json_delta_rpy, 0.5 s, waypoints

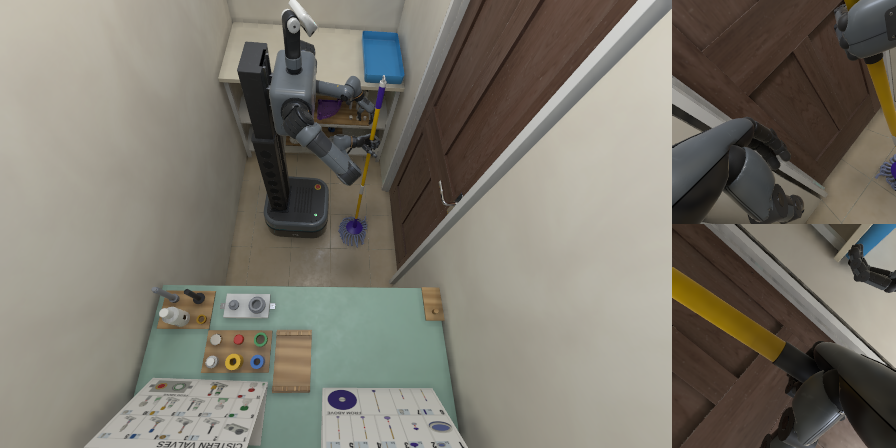R 487 -26 875, 84 -54 2, 54 84 -4, 32, tips 17 -10 123, 24 38 68, 6 39 66, -13 37 60. L 415 229 829, 1 0 -100, -97 25 -1, 44, tips 17 -17 123, 26 -77 124, 6 -77 125, -15 -78 121. Base. Camera 212 -1066 2051, 4 44 -90, 100 4 6

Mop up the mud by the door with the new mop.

{"right": {"position": {"x": -5.1, "y": 59.0, "z": 0.8}, "rotation": {"roll": 2.2, "pitch": 0.9, "yaw": 0.4}, "grip": 0.36, "thumb": {"thumb_x": 0.1, "thumb_y": -0.1, "thumb_z": 0.3}, "index": {"index_x": 0.1, "index_y": 2.5, "index_z": -3.4}, "middle": {"middle_x": 0.0, "middle_y": 3.5, "middle_z": -4.7}, "ring": {"ring_x": 0.0, "ring_y": 1.9, "ring_z": -1.7}}, "left": {"position": {"x": -0.6, "y": -0.3, "z": 0.0}, "thumb": {"thumb_x": 0.2, "thumb_y": -0.1, "thumb_z": 0.1}, "index": {"index_x": 0.3, "index_y": -0.1, "index_z": 0.0}, "middle": {"middle_x": 0.0, "middle_y": 0.1, "middle_z": -0.2}, "ring": {"ring_x": -0.3, "ring_y": 0.0, "ring_z": 0.0}}}
